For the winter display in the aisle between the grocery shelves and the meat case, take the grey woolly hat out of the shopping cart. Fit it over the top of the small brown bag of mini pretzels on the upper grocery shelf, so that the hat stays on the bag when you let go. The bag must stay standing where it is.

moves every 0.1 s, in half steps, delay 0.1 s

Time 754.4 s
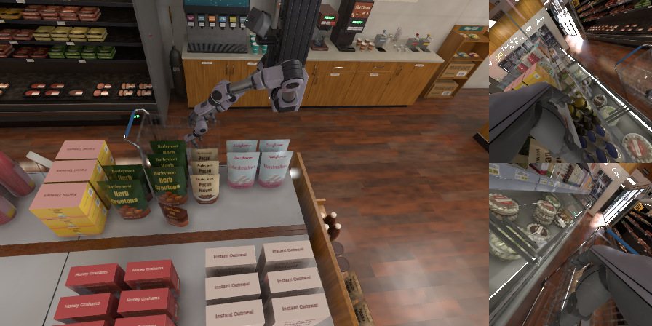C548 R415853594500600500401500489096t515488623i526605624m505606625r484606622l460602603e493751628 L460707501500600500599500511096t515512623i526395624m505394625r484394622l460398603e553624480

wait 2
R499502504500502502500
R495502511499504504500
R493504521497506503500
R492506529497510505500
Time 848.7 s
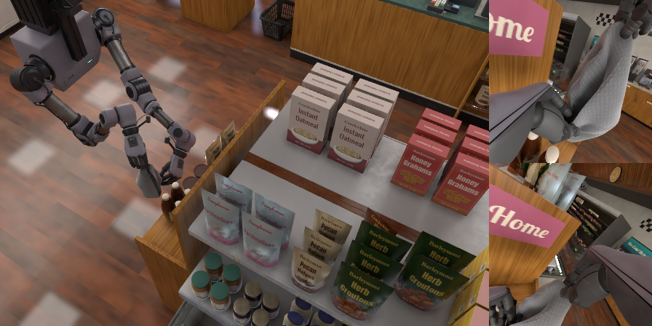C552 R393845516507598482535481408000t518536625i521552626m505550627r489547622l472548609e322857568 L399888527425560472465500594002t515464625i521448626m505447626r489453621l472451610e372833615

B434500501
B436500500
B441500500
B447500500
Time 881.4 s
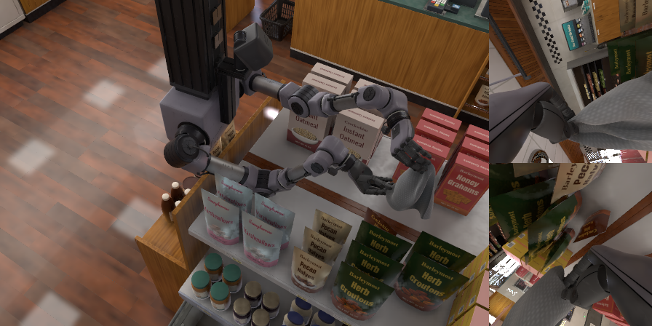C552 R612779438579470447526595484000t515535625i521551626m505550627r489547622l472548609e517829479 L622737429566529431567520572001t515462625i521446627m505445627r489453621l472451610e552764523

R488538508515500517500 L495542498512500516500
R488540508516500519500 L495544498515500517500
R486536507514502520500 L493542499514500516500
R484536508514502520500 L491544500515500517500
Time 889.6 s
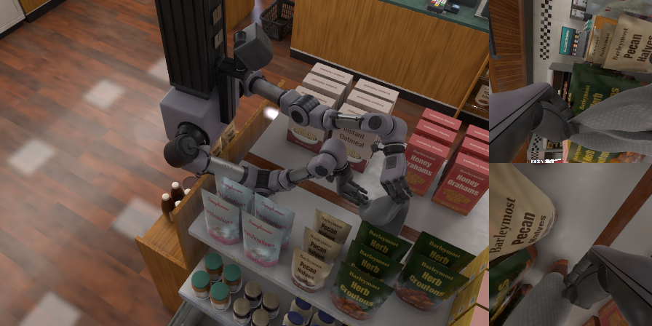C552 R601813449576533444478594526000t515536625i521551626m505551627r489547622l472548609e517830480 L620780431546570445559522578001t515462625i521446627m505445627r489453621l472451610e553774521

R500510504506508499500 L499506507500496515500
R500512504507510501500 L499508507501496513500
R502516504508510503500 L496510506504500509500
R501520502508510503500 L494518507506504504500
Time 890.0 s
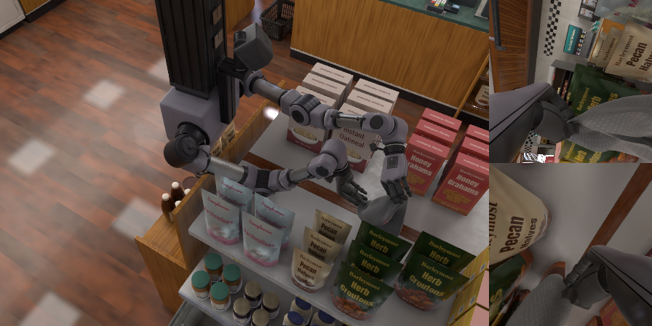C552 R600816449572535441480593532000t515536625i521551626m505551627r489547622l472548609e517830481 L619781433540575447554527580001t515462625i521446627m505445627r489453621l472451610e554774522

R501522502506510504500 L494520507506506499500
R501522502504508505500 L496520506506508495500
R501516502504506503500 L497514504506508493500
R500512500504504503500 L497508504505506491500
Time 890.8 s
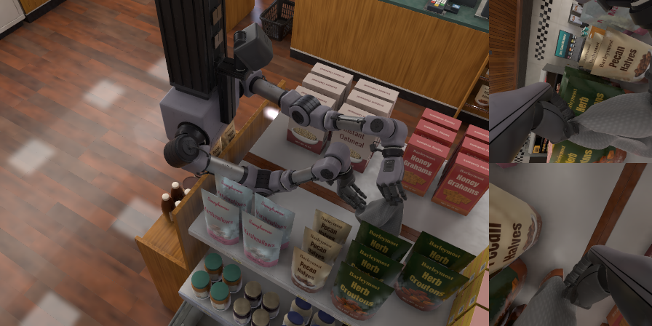C552 R600822450566542437480590539000t515536625i521551626m505551627r489547622l472548609e517830481 L618787434539577449561519577001t515462625i521446627m505446627r489453621l472451610e554774522

hold
hold
hold
hold
R500500500501502502500 L500500500
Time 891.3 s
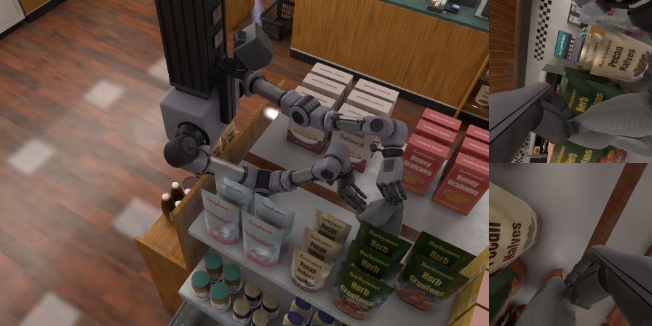C552 R600823450566542437480590539000t515536625i521551626m505551627r489547622l472548609e516830481 L618787434540577449561519577001t515462625i521446627m505446627r489453621l472451610e554775522

R500502500503506501500 L500504500
R500506500504508498500 L498508501503502501500
R501510502504508498500 L496510502
R501512502504510500500 L497512504503502501500
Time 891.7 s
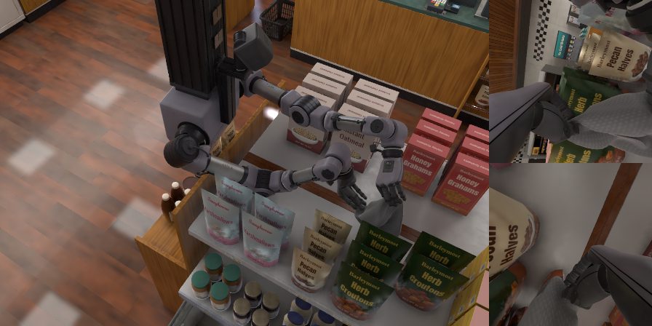C552 R600823450563543435482589541000t515536625i521551626m505551627r489547622l472548609e517830481 L617789435539577450562518576001t515462625i521446627m505446627r489453621l472451610e554775522

R501514502507512501500 L497520504503504501500
R503518501505510502500 L497524504504504503500
R504522503504506505500 L497526504
R504524503503502505500 L497526504504502503500
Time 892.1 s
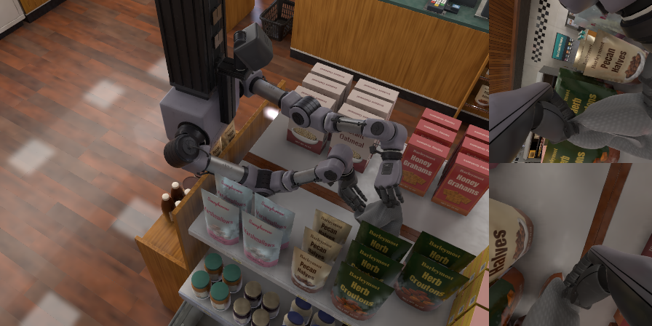C552 R601827450558546432484588546000t515536625i521551626m505551627r489547622l472548609e517830480 L617793435537579451563518575001t515462625i521446627m505446627r489453621l472451610e554777522

R503522501503500505500 L499526503504504503500
R503520501501500506500 L499522503
R500516500501500506500 L499520503
R500512500 L498518501501502502500
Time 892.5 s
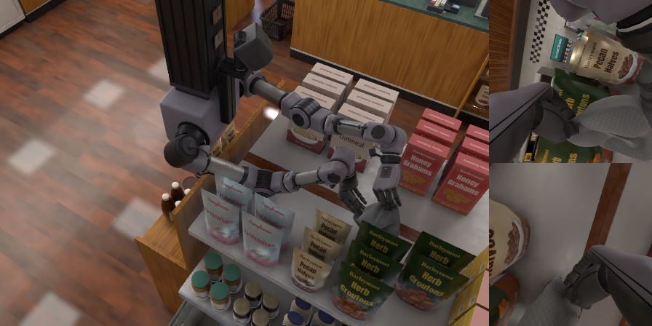C552 R601831451555549433481586547000t515536625i521551626m505551627r489547622l472548609e517830480 L616798436535580451564517575001t515462625i521446627m505446627r489453621l472451610e554778522

R500508500501498502500 L500510500
L500502500
R500502500501500502500
hold
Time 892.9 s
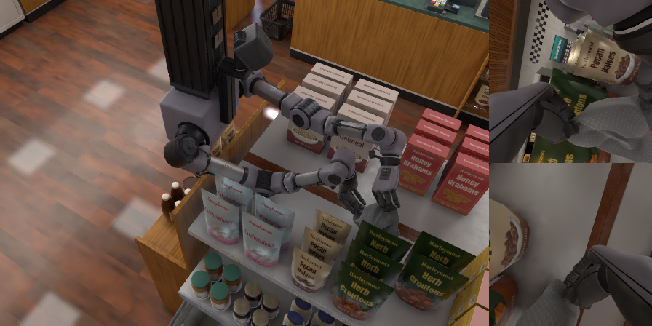C552 R601833451555550433479586547000t515536625i521551626m505551627r489547622l472548609e517830480 L616800436534580451565518574001t515462625i521446627m505446627r489453621l472451610e555779522

hold
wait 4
Rt505538481i498476488m500486492r500501500l500501500
Rt503525489i499488494m500495495r499507500l499505500
Rt501504498i501506500m500510500r499515500l497512501
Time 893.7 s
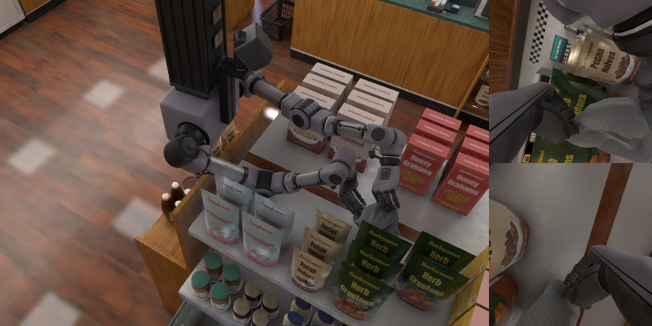C552 R601833450555551433479585547001t515536625i521551626m505552627r489547622l472549609e517830479 L616800436534580451565518574001t515462625i521446627m505446627r489453621l472451610e555780522

Rt500491500i501514500m500514499r498517500l496520501
Rt500489500i501514499m500513499l497514500
Rt500489501i501511499m500508498r499507500
Rt500496500i500504499m500502499
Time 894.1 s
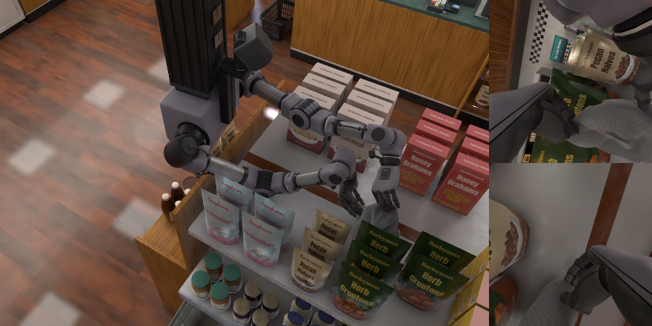C552 R601833450555551433479585547022t515529624i522566625m505566626r488565622l468567610e517830479 L616800436534580451565518574001t515462625i521446627m505446627r489453621l472451610e555780522

hold
Ri500499500
R499500503502502499500
R499502507503506496500
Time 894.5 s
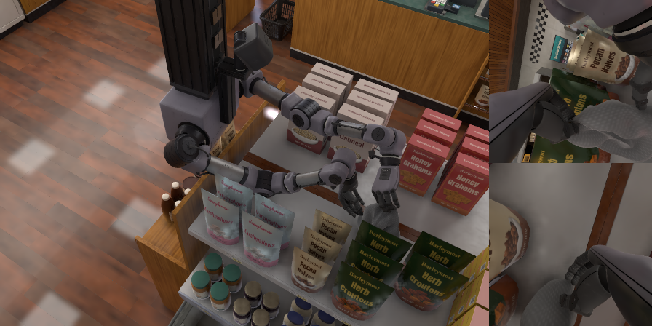C552 R601833451555551433479585547025t515527624i522567625m505567625r487567622l468568610e517830479 L616800436534580451565518574001t515462625i521446627m505446627r489453621l472451610e555780522

R497502508505508496500
R497500508506510495500
R496498506508514494500
R497498508510518493500
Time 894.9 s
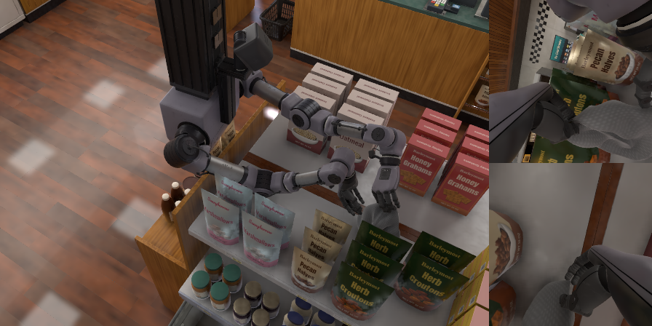C552 R600833452552552432485584552025t515527624i522567625m505567625r487567622l468568610e517830480 L616800436534580451565518574001t515462625i521446627m505446627r489453621l472451610e555780522

R496496506510518493500
R496496506509518491500
R494496505507518492500
R494496505508518494500
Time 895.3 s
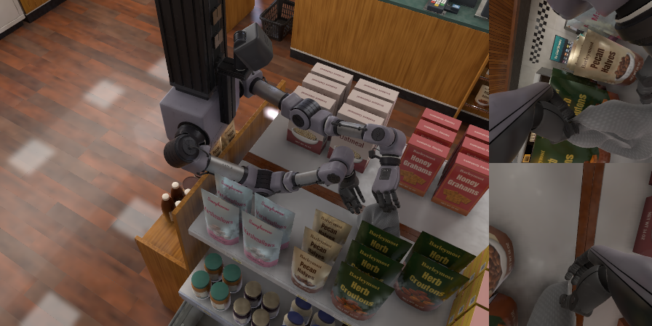C552 R599833453545554429497581559025t515527624i522567625m505567625r487567622l468568610e516830481 L616800436534580451565518574001t515462625i521446627m505446627r489453621l472451610e555780522

R495494504508518494500
R496496502508520494500
R496496502508520494500
R496494502507518492500
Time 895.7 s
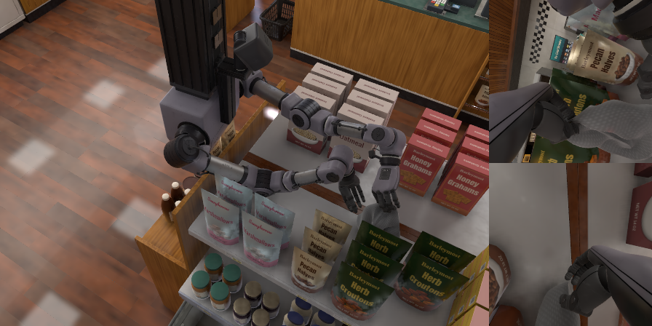C552 R598832454537556426509577563025t515527624i522567625m505567625r487567622l468568610e516830481 L616800436534580451565518574001t515462625i521446627m505446627r489453621l472451610e555780522

R495494503507518492500
R495496504510520493500
R495496504508520494500
R496496502508518494500
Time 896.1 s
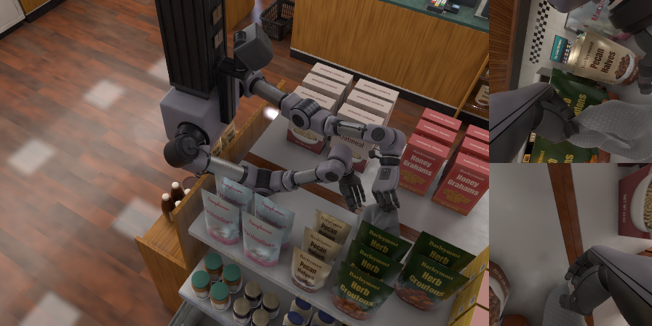C552 R597831455530559425522572566025t515527624i522567625m505567625r487567622l468568610e516830481 L616800436534580451565518574001t515462625i521446627m505446627r489453621l472451610e555780522

R495496503508518494500
R496496502508518494500
R495496504508518494500
R497496504508518494500
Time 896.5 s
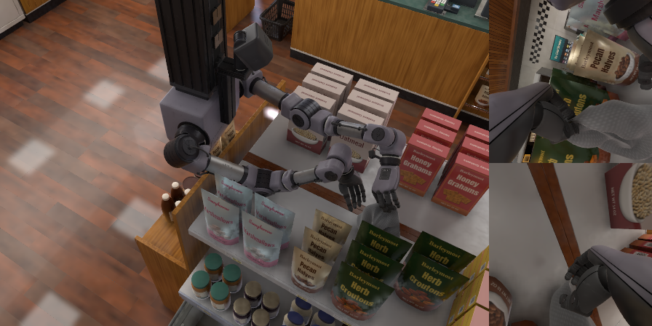C552 R595830455523562425534567566025t515527624i522567625m505567625r487567622l468568610e516830481 L616800436534580451565518574001t515462625i521446627m505446627r489453621l472451610e555780522

R497496504508520494500
R496496502508520494500
R495494504508518494500
R495496504508518494500
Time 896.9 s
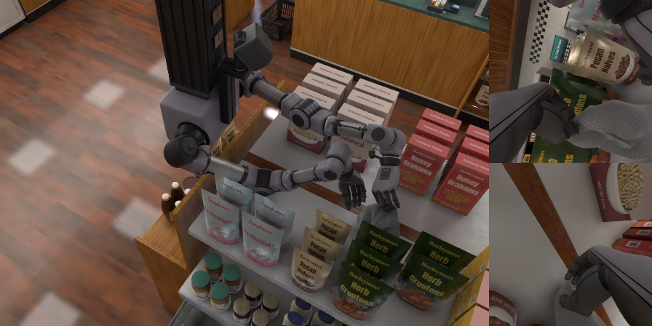C552 R594829456515566426547561564025t515527624i522567625m505567625r487567622l468568610e517830481 L616800436534580451565518574001t515462625i521446627m505446627r489453621l472451610e555780522

R497496504508518494500
R496496502508518494500
R497494504510518493500
R497496504510520493500
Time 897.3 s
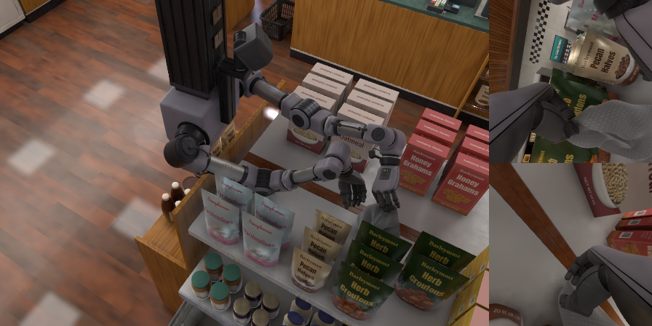C552 R593829457508570429558555561025t515527624i522567625m505567625r487567622l468568610e517830481 L616800436534580451565518574001t515462625i521446627m505446627r489453621l472451610e555780522

R497496504508520494500
R497496504508518494500
R497496504508518494500
R497496504508518494500
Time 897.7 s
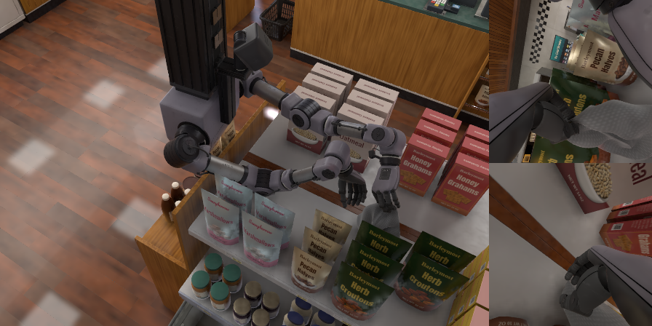C552 R592828458502574433568548555025t515527624i522567625m505567625r487567622l468568610e517830481 L616800436534580451565518574001t515462625i521446627m505446627r489453621l472451610e555780522

R498494505508518494500
R499494503508518494500
R499496503508516494500
R499498503506512495500
